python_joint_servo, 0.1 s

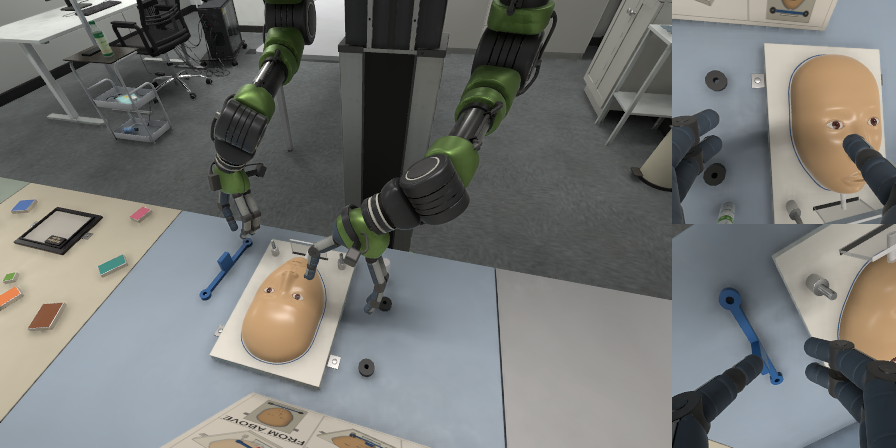R joints -4 -27 109 -31 -83 -54, 330 -248 905, 33 10 -94, 34 92 22, 33, tips 0 -26 146, 12 25 147, -12 25 147. L joints -15 -11 97 54 -65 76, 443 17 941, 35 -24 -90, -13 -97 21, 99, tips 0 58 145, 12 -60 147, -12 -58 147. Torso joints 822. Base. Camera 736 121 1425, -65 -23 -72, -28 96 -5
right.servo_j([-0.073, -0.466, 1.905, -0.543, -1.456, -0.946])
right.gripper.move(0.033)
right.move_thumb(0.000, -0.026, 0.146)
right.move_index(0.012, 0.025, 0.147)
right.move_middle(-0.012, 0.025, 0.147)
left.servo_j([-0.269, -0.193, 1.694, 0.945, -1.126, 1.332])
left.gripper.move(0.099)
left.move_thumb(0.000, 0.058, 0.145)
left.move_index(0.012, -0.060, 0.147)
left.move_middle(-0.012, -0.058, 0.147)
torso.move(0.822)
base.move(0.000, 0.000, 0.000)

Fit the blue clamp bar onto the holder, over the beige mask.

right.servo_j([-0.251, -0.562, 1.839, -0.839, -1.281, -0.604])
right.gripper.move(0.034)
right.move_index(0.012, 0.026, 0.146)
right.move_middle(-0.012, 0.026, 0.146)
left.servo_j([-0.107, -0.262, 1.735, 1.004, -1.222, 1.108])
left.gripper.move(0.079)
left.move_thumb(0.000, 0.046, 0.145)
left.move_index(0.012, -0.048, 0.147)
left.move_middle(-0.012, -0.046, 0.147)
